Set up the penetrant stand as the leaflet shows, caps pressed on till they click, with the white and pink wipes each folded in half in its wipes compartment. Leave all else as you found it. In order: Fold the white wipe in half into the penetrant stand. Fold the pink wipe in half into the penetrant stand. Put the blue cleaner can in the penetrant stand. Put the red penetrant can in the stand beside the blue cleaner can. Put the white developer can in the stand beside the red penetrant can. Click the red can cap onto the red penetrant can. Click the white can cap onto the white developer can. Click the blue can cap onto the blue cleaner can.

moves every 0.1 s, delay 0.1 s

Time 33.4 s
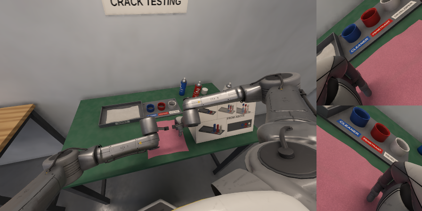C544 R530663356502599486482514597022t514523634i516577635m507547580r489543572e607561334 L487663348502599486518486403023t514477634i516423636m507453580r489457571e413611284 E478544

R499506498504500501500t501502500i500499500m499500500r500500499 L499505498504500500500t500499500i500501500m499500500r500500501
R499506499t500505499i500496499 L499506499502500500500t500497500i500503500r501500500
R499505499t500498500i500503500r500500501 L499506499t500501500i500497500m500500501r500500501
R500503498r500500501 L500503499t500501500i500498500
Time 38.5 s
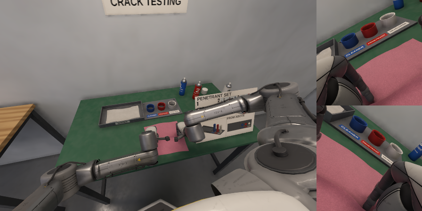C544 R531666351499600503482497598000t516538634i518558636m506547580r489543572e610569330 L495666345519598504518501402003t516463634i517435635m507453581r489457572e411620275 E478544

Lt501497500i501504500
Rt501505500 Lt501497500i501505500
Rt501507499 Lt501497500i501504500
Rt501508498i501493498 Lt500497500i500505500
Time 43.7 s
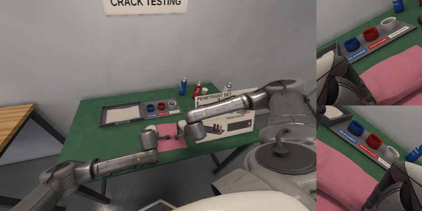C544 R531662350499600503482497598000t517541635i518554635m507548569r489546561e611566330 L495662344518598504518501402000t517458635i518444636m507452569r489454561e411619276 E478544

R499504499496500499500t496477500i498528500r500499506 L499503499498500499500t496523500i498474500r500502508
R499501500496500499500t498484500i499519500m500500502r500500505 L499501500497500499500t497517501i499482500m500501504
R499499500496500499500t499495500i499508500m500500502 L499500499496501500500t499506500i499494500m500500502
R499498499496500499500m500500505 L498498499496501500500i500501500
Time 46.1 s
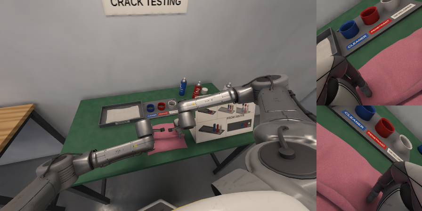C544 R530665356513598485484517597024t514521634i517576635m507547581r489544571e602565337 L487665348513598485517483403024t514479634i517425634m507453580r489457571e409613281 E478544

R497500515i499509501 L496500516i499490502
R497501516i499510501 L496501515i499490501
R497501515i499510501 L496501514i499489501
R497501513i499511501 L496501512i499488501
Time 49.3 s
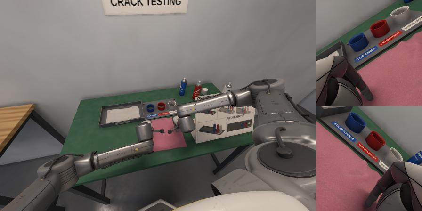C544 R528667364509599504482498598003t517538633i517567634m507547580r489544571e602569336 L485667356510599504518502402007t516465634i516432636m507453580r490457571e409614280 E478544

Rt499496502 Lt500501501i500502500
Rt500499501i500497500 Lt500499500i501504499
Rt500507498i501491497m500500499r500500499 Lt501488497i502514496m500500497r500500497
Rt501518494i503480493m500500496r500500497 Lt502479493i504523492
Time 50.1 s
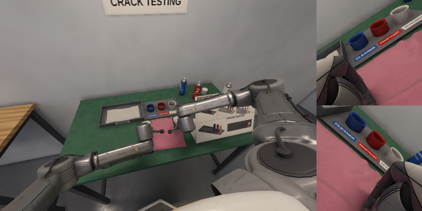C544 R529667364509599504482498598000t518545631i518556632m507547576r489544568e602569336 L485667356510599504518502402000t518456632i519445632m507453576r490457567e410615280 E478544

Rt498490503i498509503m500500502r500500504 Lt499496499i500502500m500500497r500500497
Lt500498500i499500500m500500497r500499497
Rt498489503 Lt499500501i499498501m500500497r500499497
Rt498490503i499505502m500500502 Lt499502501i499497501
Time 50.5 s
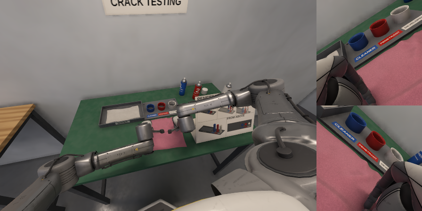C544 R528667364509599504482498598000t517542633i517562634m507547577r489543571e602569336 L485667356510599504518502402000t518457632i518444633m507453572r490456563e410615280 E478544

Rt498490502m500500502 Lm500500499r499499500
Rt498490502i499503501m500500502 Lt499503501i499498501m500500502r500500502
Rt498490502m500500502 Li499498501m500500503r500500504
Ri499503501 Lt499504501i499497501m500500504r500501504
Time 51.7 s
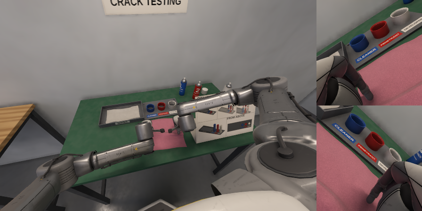C544 R529663361510599501482501598025t513519635i516575636m507547580r489544571e603566336 L485663354510599502518500402012t515469634i517429635m507453579r489457571e409614280 E478544

R505495467490501498500t501508500 L506495469489501498500e497499500
R506499464488501497500i500499500 L507498466488501498500e499502498
R506503467489501498500 L507503469489502498500e501504497
R504506474491501498500 L505506475491501499500e501504496
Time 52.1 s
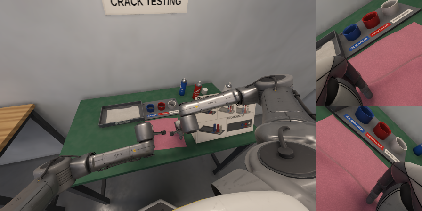C544 R532662347513598486484516597016t515528635i516573636m507547580r489544571e605564335 L488662340514598487517485403015t515471634i516428635m507453580r489457571e408614279 E478544

R502508483 L503508484494501500500
R501508492498500499500 L501508493
R500506497499500500500 L500506497
R500502497 L500502497
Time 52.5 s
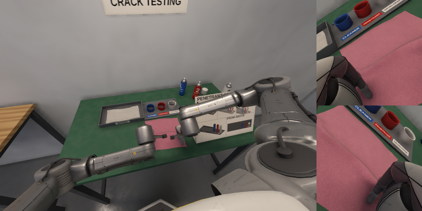C544 R533665341514597480485522596015t515528635i516572635m507547580r489544571e605566335 L489665335514597480515478404015t515471634i516428635m507453580r489457571e408616277 E478544

R500501494 L500501494
R501501491 L501502492
R502502489 L501502489
R502502488 L501502487i500503500
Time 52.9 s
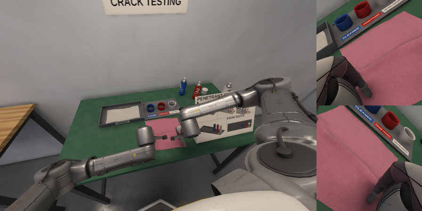C544 R533665340513597481484521596017t515528635i516576636m507547580r489544571e605566335 L490665333514597481515479403017t515471634i516424636m507453580r489457571e408617276 E478544

R502502487i501495500 L501503488i500504500
R503502487i501494499 L502503488i500505500
R503502488 L502503487
R502502487i501494499 L502503487i501508499
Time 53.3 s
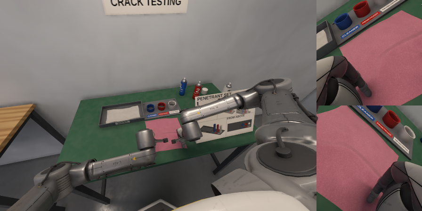C544 R534665336513597481484521596016t515528635i516575636m507547580r489544571e606567334 L491665330514597481515479403018t515472634i515423636m507453580r489457571e408618275 E478544

R502501488 L501503487i501508499
R502501489 L501503487i501509499
R501500490 L501501489i501507499
R500497493 L501498493
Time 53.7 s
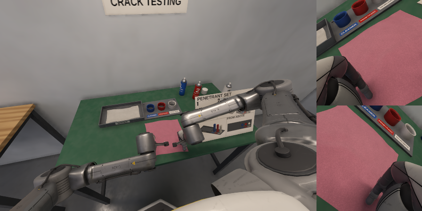C544 R534665332514597480484522596015t515528634i517571635m507547580r489544571e607568333 L491665325514597481515479403015t515472634i516428636m507453580r489457571e407620273 E478544

R500492497i500499500 L500493497e499496504
R500488499i500502500 L499488499i499497500e498494506
R500490499 L499490499i499495500e499495504
R499494498i499502500 L500494499e500498502
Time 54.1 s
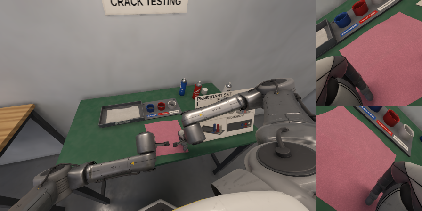C544 R535662331514597480484522596014t515528634i517571635m507547580r489544571e607566333 L491662324514597480515478404014t515472634i517431635m507453580r489457571e407619274 E478544

Le500499501
hold
Ri500501500
R499500505500500501500 L498500504
R497500514501500502500 L496500513502500502500
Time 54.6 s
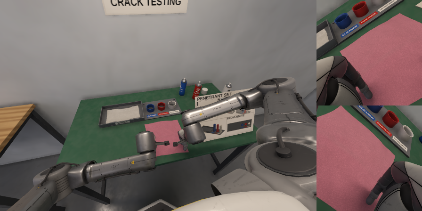C544 R535661331514597480485522596015t515528634i516572635m507547580r489544571e607566333 L491662324514597480515478404015t515472634i516428635m507453580r489457571e407619274 E478544

R495500524503500504500 L495500524503500504500
R493500532504500505500 L493500531504500505500
R493500536504500505500e499493502 L492500534504500505500e507486517
R493500535504500506500e499494502 L493500534504500505500e507486517
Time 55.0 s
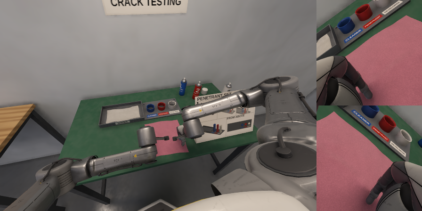C544 R532662341509598483483519597015t515528634i516573635m507547580r489544571e608564333 L489662334509598483516482403015t515472634i516428635m507453580r489457571e409616278 E478544

R494501529504500505500 L494502529504500504500e508489514
R496504520503501503500 L495504519503500503500
R497506512 L497506510
R497508507501500501500 L498508507
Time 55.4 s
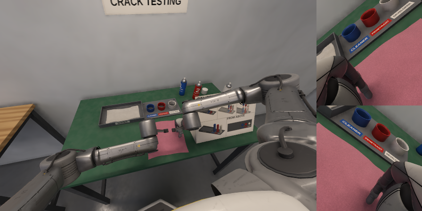C544 R530663354503599487483513598015t515528634i516573635m507547580r489544571e607562334 L486663347502599487517487402015t515472634i516428635m507453580r489457571e411611284 E478544

R498507505502500501500 L498507505502500500500
R499504503503500501500 L498504503504500501500
R499501503505500501500 L499502503505500501500i500498501
R498501504506500501500 L499501505505500501500
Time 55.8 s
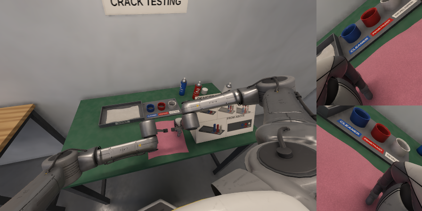C544 R529666357501599489483511598014t515528634i517570635m507547580r489544571e606565334 L486666350502599490517490402014t515472634i517430634m507453580r489457571e412612284 E478544

R498501505505500501500i499503501 L498501505505499500500i499495502
R499501505504500500500i499504501 L498502505504499500500
R499500504 L498502503i499494501
R499500502i499506502 L498501502i499492501
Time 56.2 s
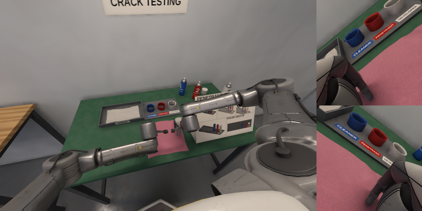C544 R529666360500600497483503598014t515528634i517570635m507547580r489544571e606567334 L486666353501600497518497402013t515472634i517432635m507453580r489457571e413612284 E478544

Li499490501
R500500500499500500500i499506502 Li499490502
Ri499507501
Ri499508501 Li499491502
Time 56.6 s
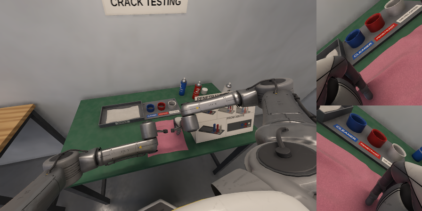C544 R528666361500600497483503598014t515528634i516570636m507547580r489544571e606566334 L486666354501600497517497402014t515472634i517429635m507453580r489457571e413612284 E478544

hold
Ri499508501 Li498491501
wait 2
R500501498i499508501 L498502498
R500501496 L498502496
R501501494i499508500 L499502494i499492501
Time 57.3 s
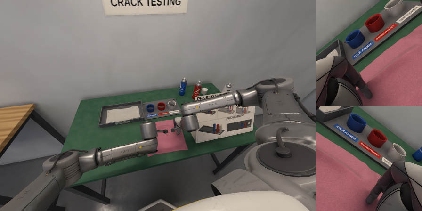C544 R528666360500600497482503598015t515528634i516573636m507547580r489544571e606566334 L486666353501600497517497402016t515472634i516426636m507453580r489457571e413612284 E478544

R501501493 L499502493
R501501492i499504500 L499502492
R502501491i499501500 L499502491i499498500
R502501491i500498500 L499502490i499501500
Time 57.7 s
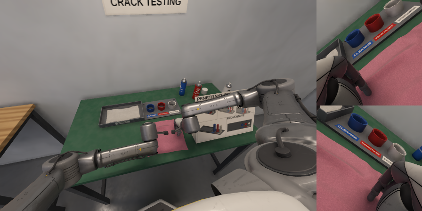C544 R529666358500600497482503598019t515528634i516581636m507547580r489544571e607567333 L486666351501600498517498402020t515472634i516419637m507453580r489457571e412613283 E478544

R502501490i500494500 L499502490i500505499
R501501491i501492500 L500502491i500509499
R501501492i501490500 L500502493i501511499
Ri501489499 L500502495i501512499
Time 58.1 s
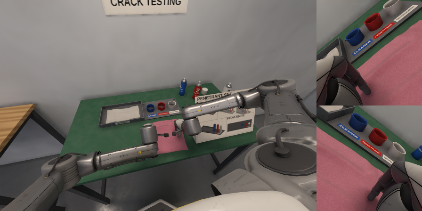C544 R529666355500600497483503598019t515528634i515581636m507547580r489544571e608567333 L486666348501600498517498402020t515472634i515418636m507453580r489457571e412614281 E478544

Ri501489499 L500502496i501512498
Ri501490498 Li501512498
Ri501491498 Li501511498
Li501509498
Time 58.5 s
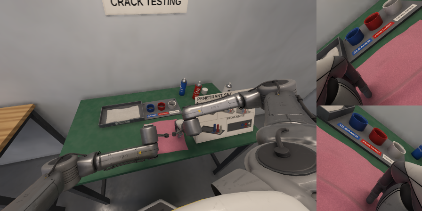C544 R530666355500600497483503598015t515528634i516573636m507547580r489544571e608567332 L486666347500600498518498402016t515472634i516426635m507453580r489457571e412614281 E478544

Li501508499
R499500497500500500500
R500498496502500500500i501498500 L500498498502500500500i501503500e499497502
R501495496505500501500i500499500 L499495497505500501500i500502500
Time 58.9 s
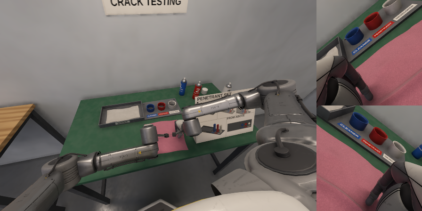C544 R530666354500600497483503598013t515528634i516569635m507547580r489544571e608567332 L486666347500600498518498402013t515472634i516432635m507453580r489457571e412614281 E478544

R492495495507498502500i500503501e510524485 L499493499507500501500i500498500
R488496497507498503500i499504501e521551465 L499495501507500501500i499495501
R500495503507500501500e528564446 L499496503506500501500i499495501
R507495505505501500500i500502500e523563440 L499498503506500501500i499496501
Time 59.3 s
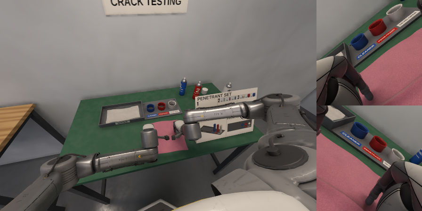C544 R527664354497600506481494598014t515528634i517571636m507547580r489544571e613577325 L486664348499600507518507402014t515472634i517430635m507453580r489457571e411614281 E478544

R508498503503502500500e513557444 L499500502507500501500
R505500501i500501500e505537463 L498501501505500501500
R502500500e501515484 Li500499500
R500500500e500504496 L499500499
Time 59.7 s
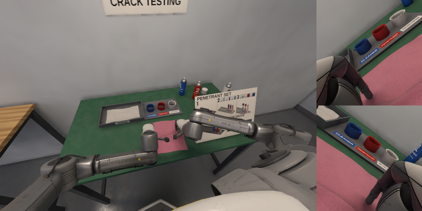C544 R529663356498600509483491598015t515528634i517572635m507547580r489544571e619599305 L485664350497599515517515403015t515472634i516428636m507453580r489457571e410615280 E478544

hold
hold
hold
R499498499501496499500
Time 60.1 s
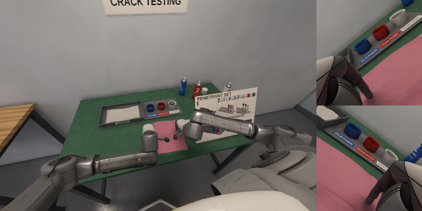C544 R530664356498600509483490598015t515528634i517573636m507547580r489544571e619600303 L486664350497599515517515403015t515472634i516428636m507453580r489457571e411615280 E478544

R497498499502492499500 L499500499
R497500500502491500500 L499501500
R498502501501493501500 L499502499
R499503501500496500500 L500502499
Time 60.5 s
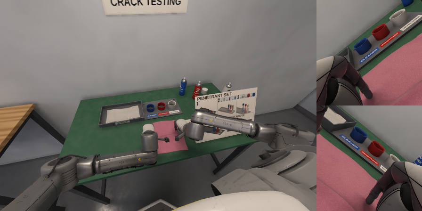C544 R529664356497599511473489595015t515528634i517573636m507547580r489544571e621597304 L486665350497599515517515403015t515472634i516428636m507453580r489457571e411615280 E478544

R499504500500498500500 L500502499
R499504499 L500502499
R500504499 L500503499
hold
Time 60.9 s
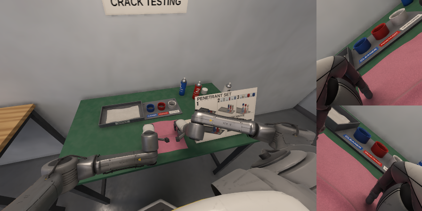C544 R529665357497599511470489595015t515529634i517573636m507547580r489544571e621597304 L486666350497599515517515403015t515471634i516428636m507453580r489457571e411615280 E478544

L499503499
Rt500499500
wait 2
R500501498501498500500 Lt500502501
R500501496500496500500
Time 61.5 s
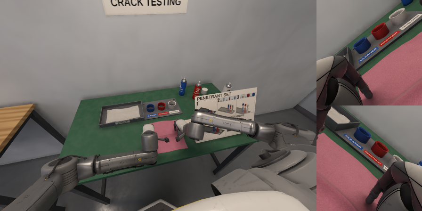C544 R529666357497599511470489595014t515529634i517573636m507547580r489544571e621597305 L486666350498599514517514403014t515471634i516428636m507453580r489457571e411615280 E478544

R500501493500496500500
R500501490500496500500t500497501
R500500488500496500500t499495501
R501500489t499494501
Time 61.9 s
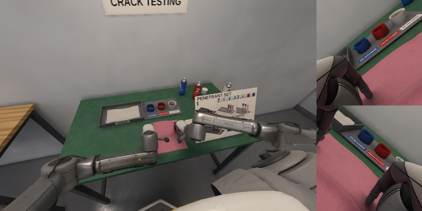C544 R529666355496599511464489593011t516532633i517573636m507547580r489544571e622595304 L486665350498599514517514403015t515471634i516428636m507453580r489457571e411615280 E478544

R501501491499499500500t499494501
R500500494t499494501
R500498497t499493501
R500496499 Lt500502501
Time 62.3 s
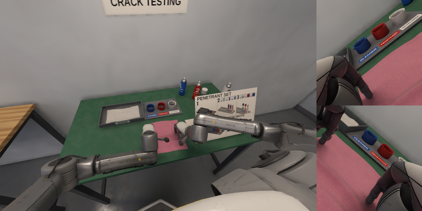C544 R529666352496599510462490592013t515530634i517573636m507547580r489544571e623594303 L486665350498599514517514403015t515471634i516428636m507453580r489457571e411615280 E478544

R499493502t499496501
R498492504t500502500
Lt500503500
Rt501504499
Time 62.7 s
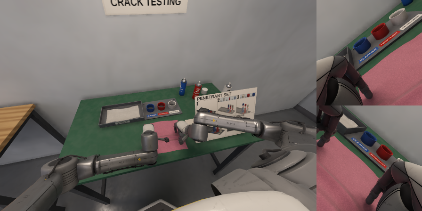C544 R529663353496599510462490592019t514524635i517573636m507547580r489544571e623593304 L486665350498599514517514403015t515471635i516428636m507453580r489457571e411615280 E478544

hold
hold
R500499502501502500500
R501500505502503500500
R500502505501503500500
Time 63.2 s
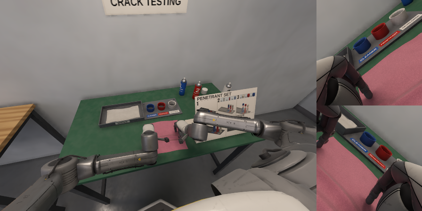C544 R529663353496599510463489592015t515529634i517573636m507547580r489544571e623593304 L486665350498599514517514403015t515471634i516428636m507453580r489457571e411615280 E478544

R499504504500503500500
R499505502500503500500 L500502499
R500505500501502500500 Lt499503501
R500503500501502500500 L499502500
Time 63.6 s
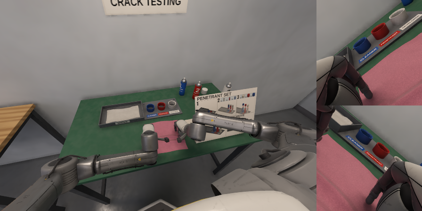C544 R529665355497599511467489594015t515529634i517573636m507547580r489544571e622595304 L486665350498599514517514403015t515471634i516428636m507453580r489457571e411615280 E478544

R500501501
R499501504500502500500 L499502502
R499501507500502500500 L499502503
R499501509500502500500 L498503505
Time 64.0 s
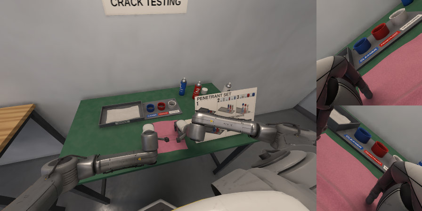C544 R529665356497599511470488595017t515527634i517573636m507547580r489544571e621597304 L486665351498599514517514403017t515473635i516428636m507453580r489457571e411615281 E478544

R499501510501503500500 L498503506
R499501509501503500500t501504500 L497503506t501497500
R498502509501503500500t501505500 L497504507t501494499
R498501508501503500500t501506500 L497504507t502491499
